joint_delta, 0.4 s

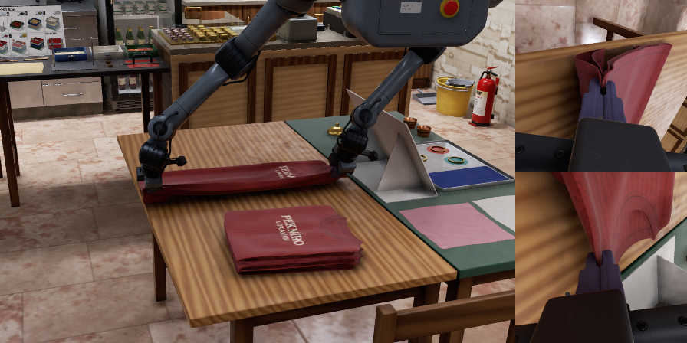R joints 51 -5 -135 68 -20 -60 61, 379 31 62, 64 4 -77, 77 5 64, 5. L joints 42 22 133 48 29 -58 -64, 342 635 63, 64 4 -77, 77 4 64, 4. Torso joints 669. Base. Camera -1499 666 887, 90 -18 -39, -18 -98 2

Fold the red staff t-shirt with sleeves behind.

R493495490492509497502502 L490500510494481496513496
